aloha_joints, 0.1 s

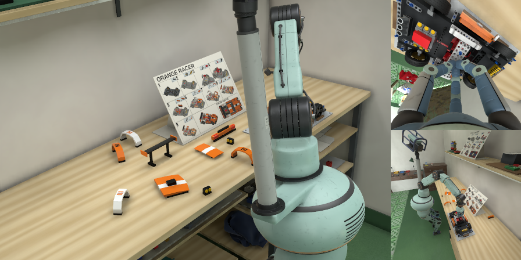R joints 58 46 73 8 57 28, 309 -520 121, -1 0 -100, 0 -100 0, 0, tips 0 -7 147, 6 3 147, -7 3 147. Torso joints 261. Base. Camera -696 1075 928, 63 -64 -45, -73 -68 -5
[1.006, 0.804, 1.274, 0.144, 0.995, 0.486, 0.00, 0.000, -0.007, 0.147, 0.006, 0.003, 0.147, -0.007, 0.003, 0.147, 0.261, 0.000, 0.000, 0.000]

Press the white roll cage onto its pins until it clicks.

[1.004, 0.830, 1.270, 0.145, 0.978, 0.485, 0.00, 0.000, -0.002, 0.145, -0.001, 0.000, 0.143, 0.000, 0.000, 0.144, 0.261, 0.000, 0.000, 0.000]
